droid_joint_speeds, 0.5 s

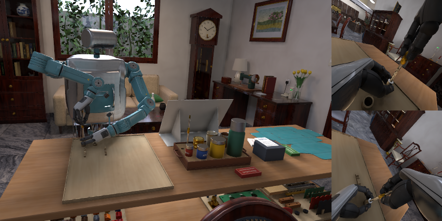R joints 114 21 -113 114 83 -102 158, 439 -151 964, 0 1 -100, 39 -92 -1, 3, tips 9 34 123, 24 51 125, 6 54 126. L joints 52 11 -70 72 109 -33 4, 442 -148 865, -52 -74 -42, -82 58 0, 9, tips 14 -35 124, 24 -58 125, 6 -60 125. Torso joints 294. Base. Camera 1660 -302 1391, -85 45 -28, 45 89 6

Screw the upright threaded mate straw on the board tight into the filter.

[0.00, -0.01, 0.00, -0.01, 0.01, -0.02, 0.02, 0.87, -0.004, -0.023, 0.003, 0.002, 0.020, 0.002, -0.001, 0.020, 0.005, 0.00, 0.00, 0.00, 0.00, 0.00, 0.00, 0.00, 1.00, 0.000, 0.000, 0.000, 0.000, 0.000, 0.000, 0.000, 0.000, 0.000, -0.001, 0.000, 0.000, 0.000]
